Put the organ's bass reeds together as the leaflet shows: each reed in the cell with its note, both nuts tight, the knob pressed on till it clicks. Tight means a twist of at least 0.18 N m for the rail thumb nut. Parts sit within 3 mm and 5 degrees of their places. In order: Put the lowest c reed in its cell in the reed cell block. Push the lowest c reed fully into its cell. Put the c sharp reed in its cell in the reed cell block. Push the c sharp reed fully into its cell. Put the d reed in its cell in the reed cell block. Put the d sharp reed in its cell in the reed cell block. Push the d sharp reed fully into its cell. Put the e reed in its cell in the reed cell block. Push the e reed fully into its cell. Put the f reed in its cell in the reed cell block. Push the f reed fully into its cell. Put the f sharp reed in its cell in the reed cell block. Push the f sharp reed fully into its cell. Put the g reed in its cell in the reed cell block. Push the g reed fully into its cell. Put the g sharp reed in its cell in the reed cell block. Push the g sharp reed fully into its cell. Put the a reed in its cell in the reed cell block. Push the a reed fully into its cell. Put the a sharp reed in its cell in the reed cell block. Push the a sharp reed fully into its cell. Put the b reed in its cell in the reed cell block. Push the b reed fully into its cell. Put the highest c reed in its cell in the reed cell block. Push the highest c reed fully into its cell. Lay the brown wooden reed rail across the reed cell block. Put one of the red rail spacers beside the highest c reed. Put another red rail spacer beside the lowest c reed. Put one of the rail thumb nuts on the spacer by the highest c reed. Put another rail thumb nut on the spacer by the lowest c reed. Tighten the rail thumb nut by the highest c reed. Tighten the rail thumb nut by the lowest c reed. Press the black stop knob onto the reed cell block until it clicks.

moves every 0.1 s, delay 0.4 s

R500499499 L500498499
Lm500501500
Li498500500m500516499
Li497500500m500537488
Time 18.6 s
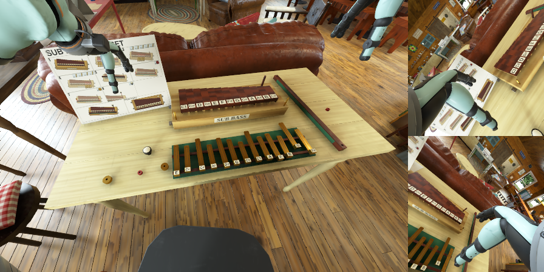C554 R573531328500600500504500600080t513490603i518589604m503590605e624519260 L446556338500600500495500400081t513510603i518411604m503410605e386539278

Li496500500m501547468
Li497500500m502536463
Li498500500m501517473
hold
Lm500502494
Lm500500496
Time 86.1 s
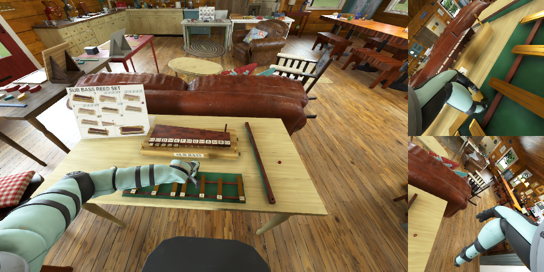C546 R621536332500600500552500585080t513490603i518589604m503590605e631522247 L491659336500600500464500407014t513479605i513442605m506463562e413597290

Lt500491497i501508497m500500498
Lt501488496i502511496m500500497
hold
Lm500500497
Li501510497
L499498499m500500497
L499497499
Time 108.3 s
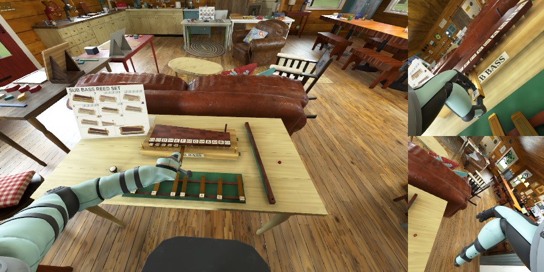C546 R621536332500600500552500585080t513490603i518589604m503590605e631522247 L472650344499599514504514401006t515475591i515450591m505462553e406601281

L501498524t500495498i501505498
L500498514t500498499i500502499
L500497504t500501500i500499500
L499496500505501500500t500502500
L499496499509502500500t500502500i500498500
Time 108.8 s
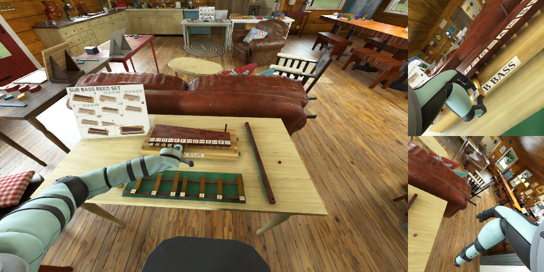C546 R621536332500600500552500585080t513490603i518589604m503590605e631522247 L472650355499599515504515401006t515475591i515450591m505462553e410598288

L500496499511503499500t500503500i500497500
L501495499513503499500t499505500i499493500m500500501
L500495499513503500500t499510501i498488500m500501505
L500495499513503500500t499509501i498489500m500502506
L500496501513503500500t499506500m500501506e497503495
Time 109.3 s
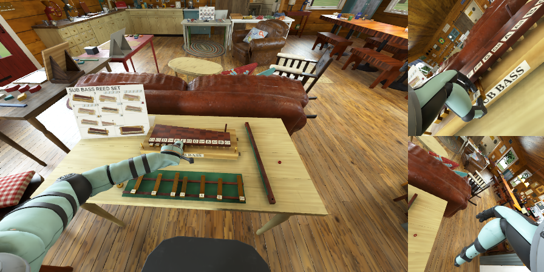C546 R621536332500600500552500585080t513490603i518589604m503590605e631522247 L472649361499598521503521402009t514476591i515448592m505462553e411598288

L500496504512503500500m500500505
L500497513t500500499
L500498520502500499500
L500498522m500500501
L501498521501500500500
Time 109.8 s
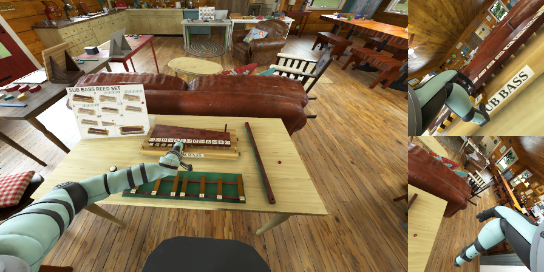C546 R621536332500600500552500585080t513490603i518589604m503590605e631522247 L473647362501590544497544410025t513487591i513435592m505464559e409601284

L500498515
L500498508e505495507
L499498503
hold
hold
